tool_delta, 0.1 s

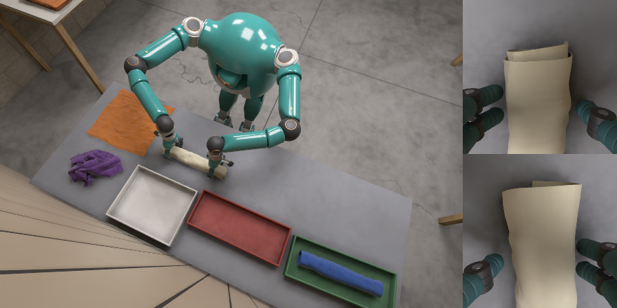R -258 1087 506, -2 100 -6, 40 7 91, 65, tips 0 -42 146, 12 41 147, -12 41 147. L -50 1088 416, -3 100 -6, -42 -7 -91, 66, tips 0 42 146, 12 -41 147, -12 -41 147. Base. Camera 1116, 2 91 42, 100 -2 0

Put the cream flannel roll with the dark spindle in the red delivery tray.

R500500502500500500501t500500500i500500500m500500500 L500500503500500500501t500500500i500501500m500501500 B500500500
